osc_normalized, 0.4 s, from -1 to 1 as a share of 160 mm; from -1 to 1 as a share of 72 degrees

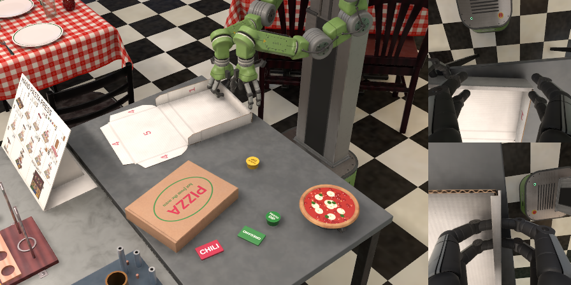R 459 -63 3, 0 0 -100, -99 11 0, 5, tips 18 -13 129, 18 8 131, -18 8 131, -18 -14 129. L 463 91 76, 0 0 -100, 11 99 0, 112, tips 18 64 147, 18 -64 147, -18 -64 146, -18 64 147. Base. Camera 1530 1422 1241, -44 -64 -63, -81 58 -3

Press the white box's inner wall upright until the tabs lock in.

[0.000, 0.000, 0.000, 0.000, 0.000, 0.000, 1.00, 0.000, 0.000, 0.000, 0.000, 0.000, 0.000, 0.000, 0.000, 0.000, 0.000, 0.000, 0.000, -0.011, 0.001, 0.004, 0.000, 0.000, 0.000, -0.77, 0.000, 0.000, 0.000, 0.000, 0.000, 0.000, 0.000, 0.000, 0.000, 0.000, 0.000, 0.000, 0.000, 0.000, 0.000]
